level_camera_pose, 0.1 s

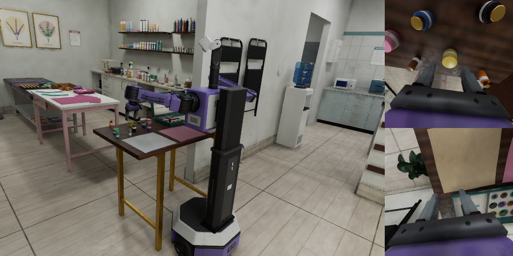R 190 396 1974, 0 100 0, -68 0 -73, 50. L -431 508 1708, -19 97 18, -68 0 -73, 61. Base. Camera 579, 2 31 95, 100 -7 0
R547599743500600500432500427050 L392627677481597518432500427061 B500500500

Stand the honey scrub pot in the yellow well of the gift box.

L392632677481596518431500427061
